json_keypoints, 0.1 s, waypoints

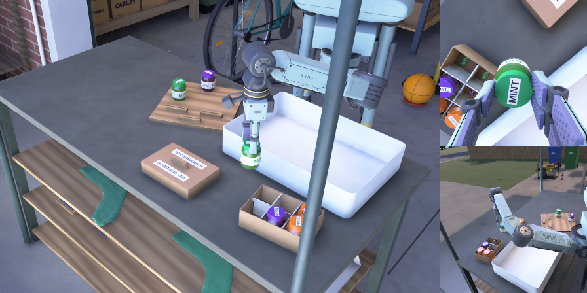R 750 -166 192, -1 0 -100, -93 -38 1, 44. Base. Camera 1828 72 957, -78 -24 -58, -31 95 3
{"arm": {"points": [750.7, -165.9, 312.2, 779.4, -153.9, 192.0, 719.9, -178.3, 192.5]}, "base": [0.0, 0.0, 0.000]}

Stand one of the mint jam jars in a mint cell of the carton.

{"arm": {"points": [817.6, -135.4, 308.8, 843.7, -124.7, 188.9, 791.7, -146.1, 188.8]}, "base": [0.8, 0.3, 0.000]}
